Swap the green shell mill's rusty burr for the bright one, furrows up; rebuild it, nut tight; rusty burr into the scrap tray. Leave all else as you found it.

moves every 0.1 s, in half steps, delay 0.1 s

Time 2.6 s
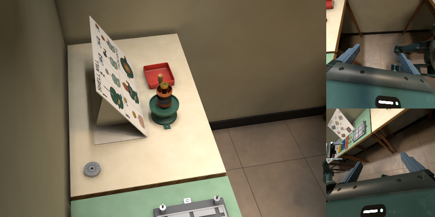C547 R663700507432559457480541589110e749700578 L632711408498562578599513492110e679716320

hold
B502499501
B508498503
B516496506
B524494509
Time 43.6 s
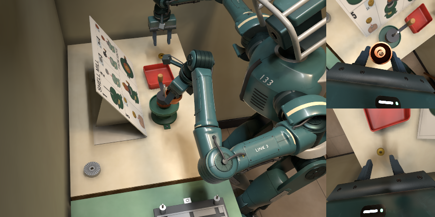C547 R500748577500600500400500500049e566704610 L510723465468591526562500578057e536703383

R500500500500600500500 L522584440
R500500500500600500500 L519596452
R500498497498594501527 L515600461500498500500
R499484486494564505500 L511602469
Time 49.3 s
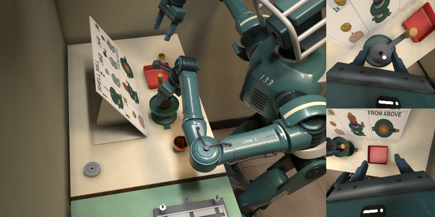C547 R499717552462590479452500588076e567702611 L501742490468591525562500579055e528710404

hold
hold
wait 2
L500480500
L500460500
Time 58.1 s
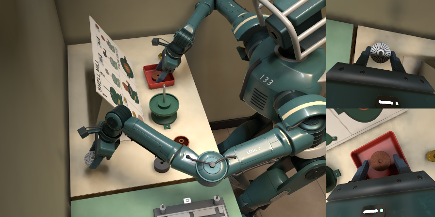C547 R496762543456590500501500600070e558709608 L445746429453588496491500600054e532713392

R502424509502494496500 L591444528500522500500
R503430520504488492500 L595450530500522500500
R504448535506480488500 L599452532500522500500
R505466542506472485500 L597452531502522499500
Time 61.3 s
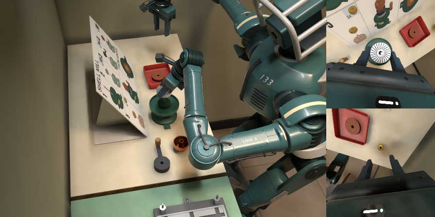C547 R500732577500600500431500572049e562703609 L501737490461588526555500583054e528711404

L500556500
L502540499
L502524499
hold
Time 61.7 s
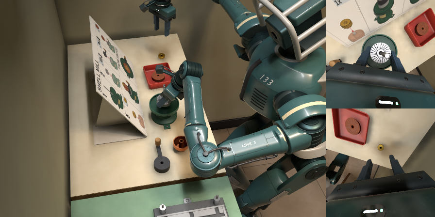C547 R500732577500600500431500572049e562703609 L501746490461588526555500583054e529716403

hold
L499502498500500500522
L499500498
hold
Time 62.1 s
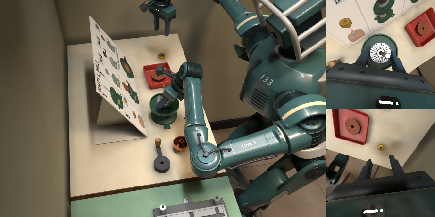C547 R500732577500600500431500572049e562703609 L501747489461588526555500583065e529717403

L503494500
L511478494
L522456486
L532436475
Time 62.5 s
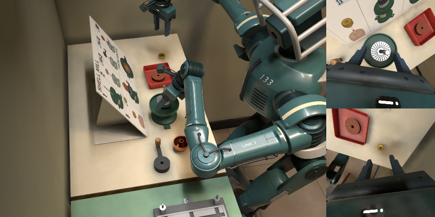C547 R500732577500600500431500572049e562703609 L503742488461588526555500583076e529714402

L536426462
L522438437499502498500
L504460414498504497500
L490482399498504497500
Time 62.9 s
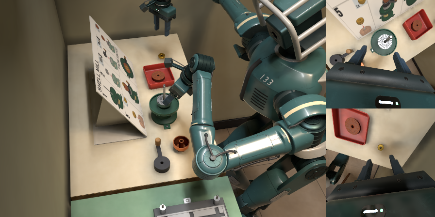C547 R500732577500600500431500572049e562703609 L507729476462589526557500582076e532709392

L482496395498504497500
L479512395498504497500
L479526398498504497500
L482544405498504497500
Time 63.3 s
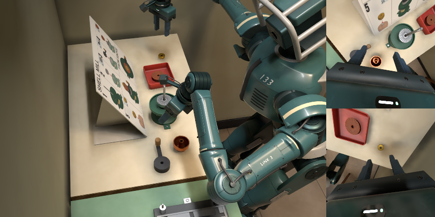C547 R500732577500600500431500572049e562703609 L504731454465590526559500581076e543712374

L482556412498504497500
L483564419498504497500
L485562428496502498500
L489550440496502498500
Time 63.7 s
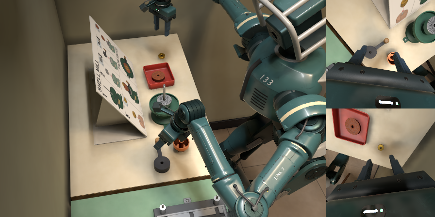C547 R500732577500600500431500572049e562703609 L500744437467591525561500579076e555719363

L492534458
L496518478
L498506494500500500500
hold
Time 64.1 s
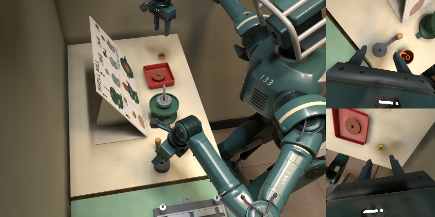C547 R500732577500600500431500572049e562703609 L499748431468591525562500578076e560720360

hold
hold
L497530502
L494558505
R500500500 L495570504
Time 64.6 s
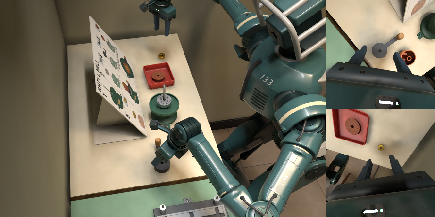C547 R500732577500600500431500572049e562703609 L499754432468591525562500579076e560723360

L498562501
L500544500
L499524498
L499508498
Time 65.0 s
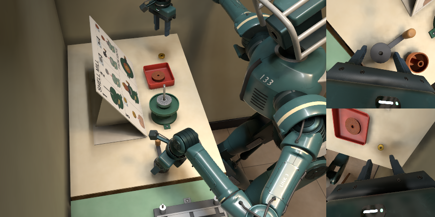C547 R500732577500600500431500572049e562703609 L498764432468591525562500579076e562727360

L500502500
hold
L500500500500500500465
hold
hold
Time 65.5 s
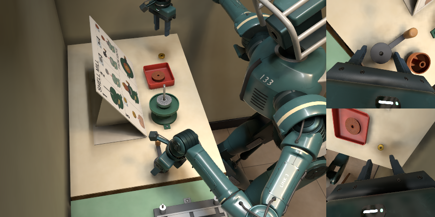C547 R500732577500600500431500572049e562703609 L498764432468591525562500579068e562727360

hold
hold
hold
hold
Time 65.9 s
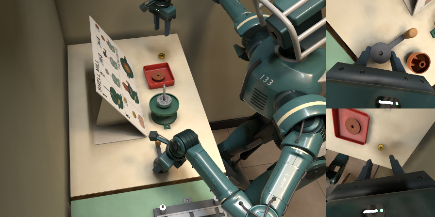C547 R500732577500600500431500572049e562703609 L498764432468591525562500578054e562727360

hold
L500476500
L500448500
L502418509
L505404519
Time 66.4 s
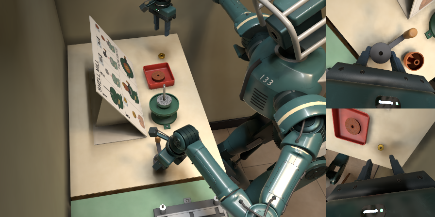C547 R500732577500600500431500572049e562703609 L498755432468591525562500579054e560723361

L508402537
L512408554
L513418569
L515424577
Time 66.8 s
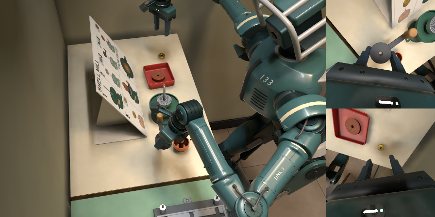C547 R500732577500600500431500572049e562703609 L500736442468591525562500579054e549715367

L518432582
L519438586
L520452594
L520464598
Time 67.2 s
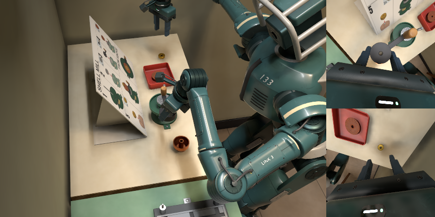C547 R500732577500600500431500572049e562703609 L504723461468592524562501579054e537707382

L522480600
L520492594
L516498576
L512498551
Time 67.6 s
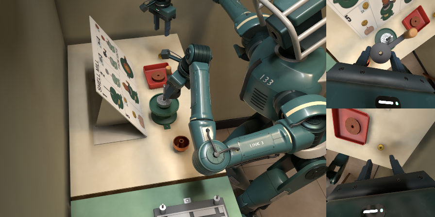C547 R500732577500600500431500572049e562703609 L508720480468592524562501579054e530701398

L506500528
L502500509
L500500500502500499500
hold
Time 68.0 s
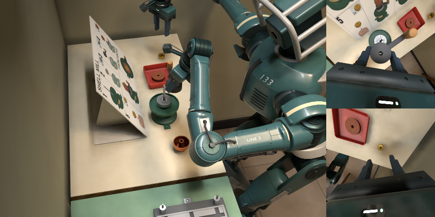C547 R500732577500600500431500572049e562703609 L509721483468591525562500579054e529701401

R500500500500494500500 L497498502
R500500500500460500500 L478498517
R500500500501422502500 L459498532
R498500501501402502500 L459506532
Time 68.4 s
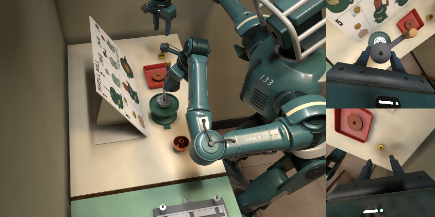C547 R500732577500600500414500550049e563703609 L505720487469592525562500579054e528701405

R501500502500400500500 L473514524
R500500500502400499500 L486520511
R500500500503400500500 L495522504
R500500500501400502500 L500530500
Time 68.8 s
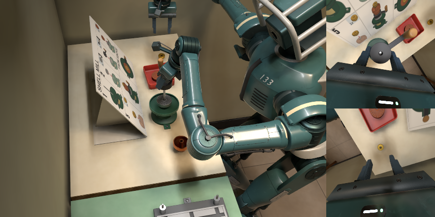C547 R500732577500600500402500480049e562704609 L501724490468592525562500579054e527702407

R502500499500400500500 L502538499
R500500500500400500500 L500548500
R500500500500398500500 L500558500
R500500500501400502500 L500554500
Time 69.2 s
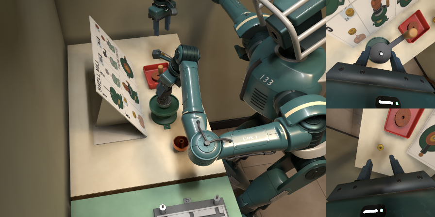C547 R500732577500600500441500419049e563704609 L501734490468592525562500579054e528708406

R500500500503400500500 L500546500
R500500500503400500500 L500532500
R500500500500406500500 L500520500
R500500500500442500500 L502508499
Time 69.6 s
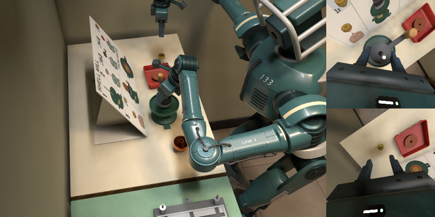C547 R500732577500600500509500400049e562704609 L501742490468591525562500579054e528712405

R500500500500478500500
hold
L500504500
L500500500500500500500
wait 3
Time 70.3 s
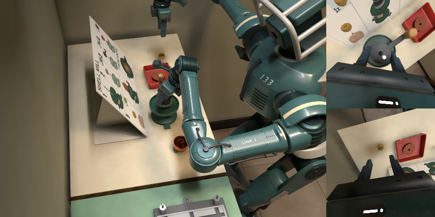C547 R500732577500600500519500402049e562704609 L501742490468591525562500579054e528712404

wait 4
R500504500 L500500500500500500522
R500524500
R500548500 L500502500
R500572500
R500584500 L502496499
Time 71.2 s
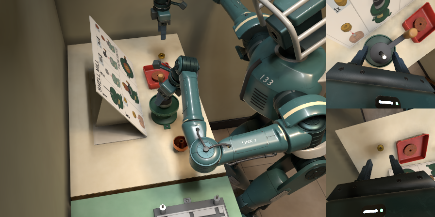C547 R500739577500600500518500402049e565704610 L501742490468591525562500579076e528712404

R500574500 L513478490
R500552500 L526458478
R500526500 L538442458
R500508500 L543438441
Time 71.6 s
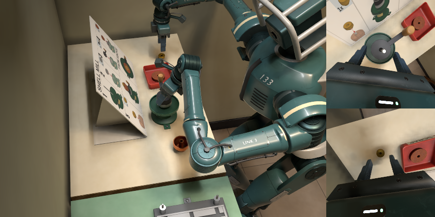C547 R500753577500600500519500402049e567704611 L504736487468591525562500579076e529709401

L540456418
L531484403499500498503
L524522400
L520552408
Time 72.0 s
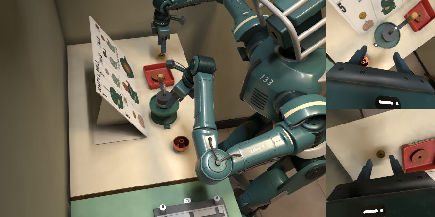C547 R500754577500600500519500402049e567704611 L512729469467591525562500579079e536709384

L517574421
L514580436
L512568453500500500500
L507546467
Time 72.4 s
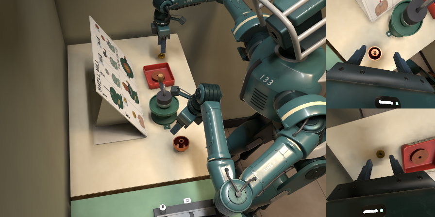C547 R500753577500600500519500402049e567704611 L516744454468591525562500579079e548719369

L504524482
hold
hold
hold
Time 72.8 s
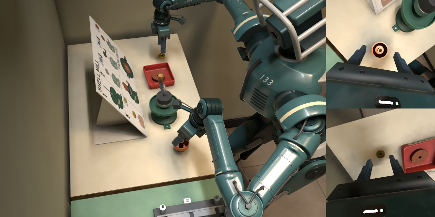C547 R500753577500600500519500402049e567704611 L516749451468591525562500579079e551720367

L497526502
L495550506
L496560505
L497552502
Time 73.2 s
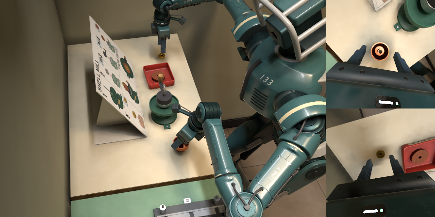C547 R500753577500600500519500402049e567704611 L516757451468591525562500578079e552725367

L500538500
L500522500
hold
hold
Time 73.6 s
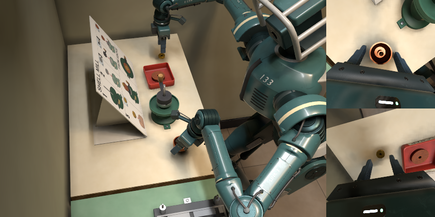C547 R500753577500600500519500402049e567704611 L516762452468591525562500579079e554727367

L500500500
L500500500500500500464
hold
hold
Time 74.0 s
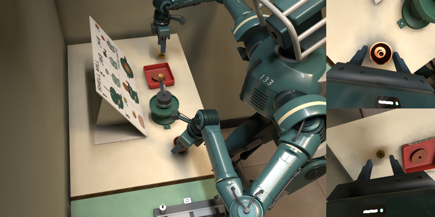C547 R500753577500600500519500402049e567704611 L516762451468591525562500579064e554727367

hold
hold
hold
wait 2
L500478500
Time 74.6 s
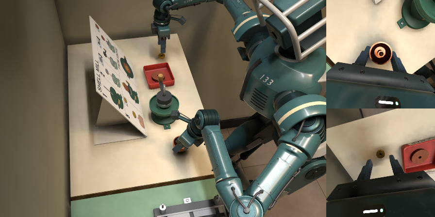C547 R500753577500600500519500402049e567704611 L516762451468591525562500579057e554727367

L500452500
L500424503
L498408507
L497400515
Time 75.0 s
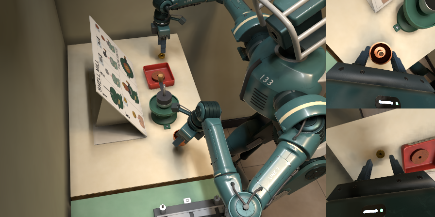C547 R500753577500600500519500402049e567704611 L515748452468591525562500579057e550721369

L495400526
L492406539
L490412549
L486424564
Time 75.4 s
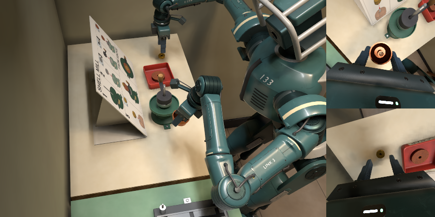C547 R500753577500600500519500402049e567704611 L514728459468591525562500579057e540709378

L485438578
L483460586502500499500
L482476585
L486490569
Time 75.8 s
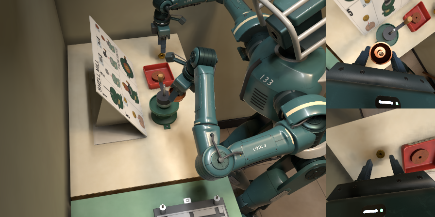C547 R500753577500600500519500402049e567704611 L510719476469592525562499579057e531701395

L490496549
L495498526
hold
hold
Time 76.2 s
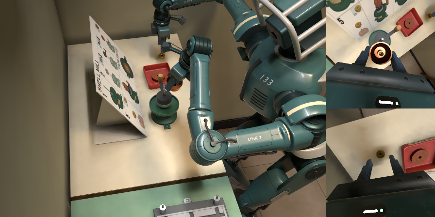C547 R500753577500600500519500402049e567704611 L509718483469591525562500579057e529699401

hold
L478498517
L457500533
L456508534
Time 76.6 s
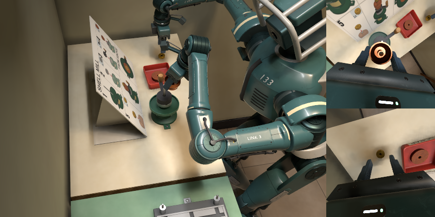C547 R500753577500600500519500402049e567704611 L505718487469592526562499579057e528699404

R500504500 L470516523
R500522500 L487520510
R500544500 L497524502
R501554502502500499500 L500532500
